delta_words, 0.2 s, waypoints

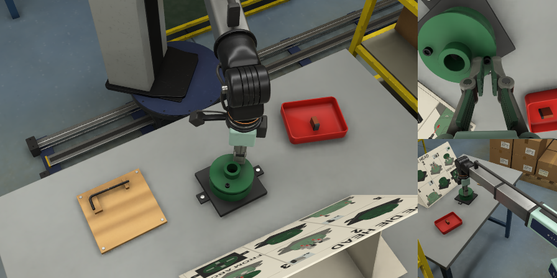R 73 870 551, 0 100 0, 7 0 100, 8. Base. Camera 944, 1 83 56, 100 -1 0

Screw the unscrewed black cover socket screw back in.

R away 1 ccw 11 open 15 B500500500
